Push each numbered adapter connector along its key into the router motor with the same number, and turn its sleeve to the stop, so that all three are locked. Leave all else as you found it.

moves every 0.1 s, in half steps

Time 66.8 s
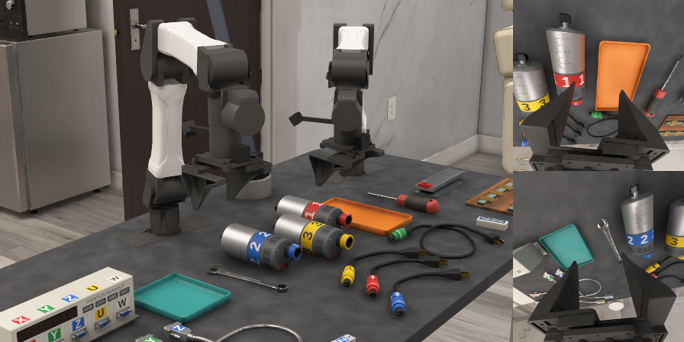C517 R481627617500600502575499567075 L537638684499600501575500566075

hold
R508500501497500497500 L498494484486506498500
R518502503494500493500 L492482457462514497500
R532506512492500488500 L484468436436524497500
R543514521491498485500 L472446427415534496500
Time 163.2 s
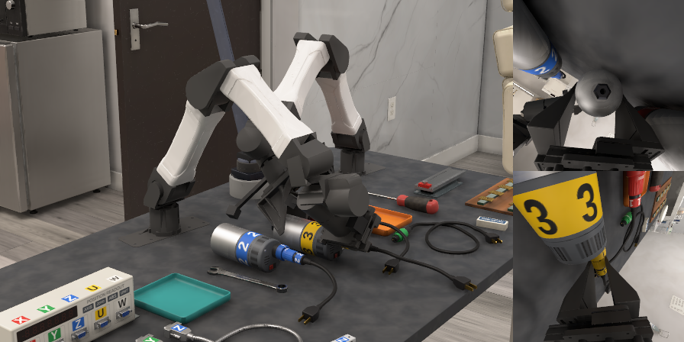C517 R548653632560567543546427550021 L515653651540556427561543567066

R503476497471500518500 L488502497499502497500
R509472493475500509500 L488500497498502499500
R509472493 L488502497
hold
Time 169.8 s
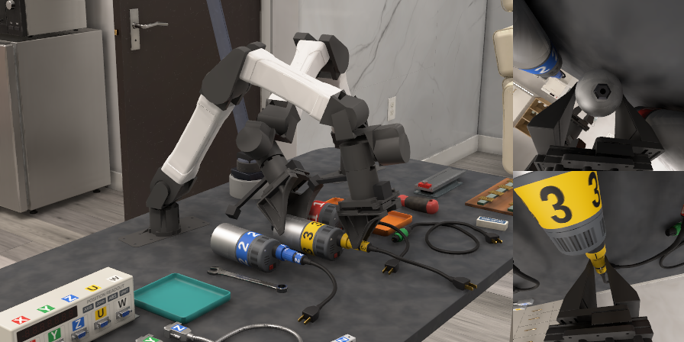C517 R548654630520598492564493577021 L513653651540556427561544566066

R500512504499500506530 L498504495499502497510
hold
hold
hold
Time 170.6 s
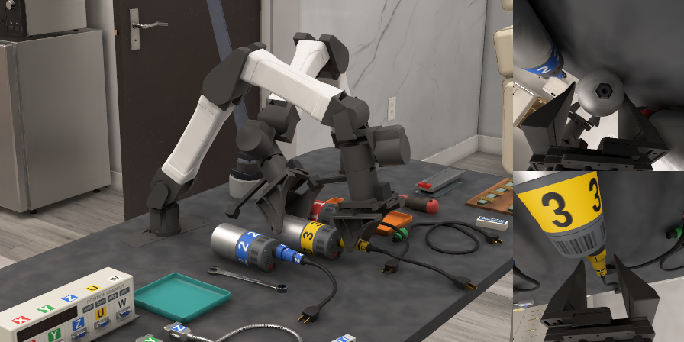C517 R547655631518598493564494577051 L514652651540555427561544566075

R473422506499502502500 L534426536508500497500
R472398510498502504500 L532402546
R475384513498502504500 L527392555502500501500
R485394511498502506500 L528400566500500500500
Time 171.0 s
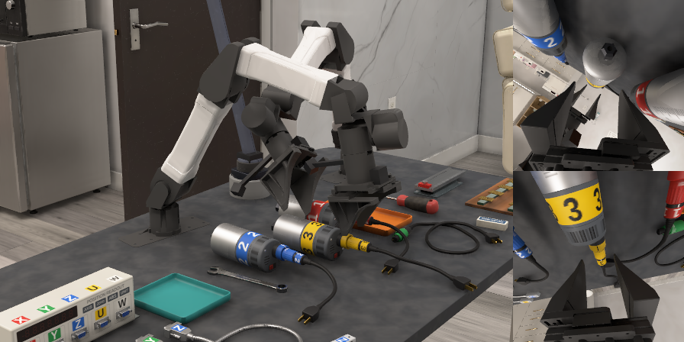C517 R545645632517598493564495577051 L517639656540555427561544566075

R489420511 L532416572498498499500
R494442508498500506500 L537438570
R501460507498500504500 L531458559501498498500
R502476505498500504500 L521474542
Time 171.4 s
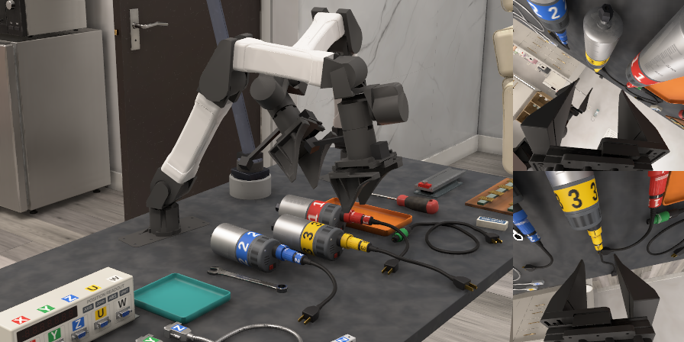C517 R546635632518598491564496577051 L521629663539555426560545566075

L514488528
hold
hold
hold
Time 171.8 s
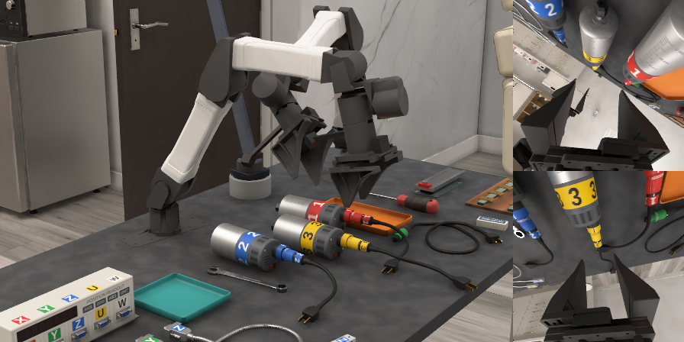C517 R546633632518598491564496577051 L522629665540555426561544566075

hold
hold
hold
hold
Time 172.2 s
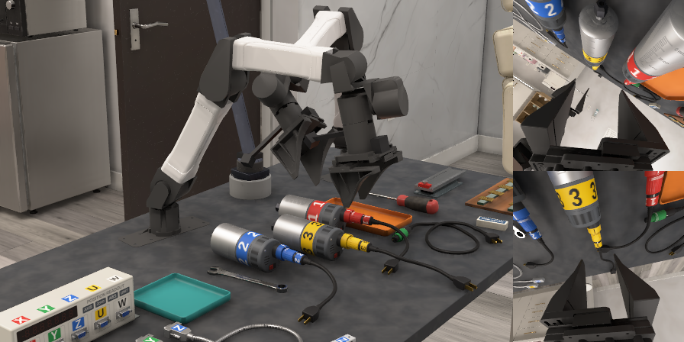C517 R546633632517598491564496577051 L522629665540555427561544566075

hold
hold
hold
hold
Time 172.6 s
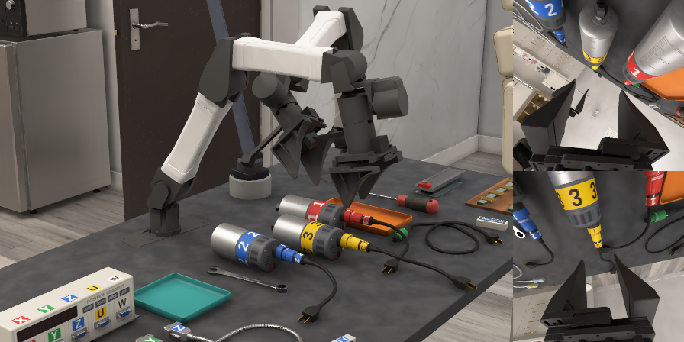C517 R546633632517598491564496577051 L522629665540555427561544566075

done
